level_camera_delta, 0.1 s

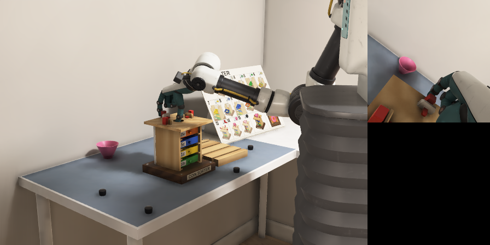R -48 338 1430, -15 98 13, -74 -20 64, 40, tips 17 9 124, 17 84 126, 7 44 65, -10 42 58, -22 41 52. Base. Camera 516, 0 24 97, 100 1 0

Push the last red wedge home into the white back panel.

R500499500500500500499t499501500i498499500m500500506r500499505l501499505 B500500500
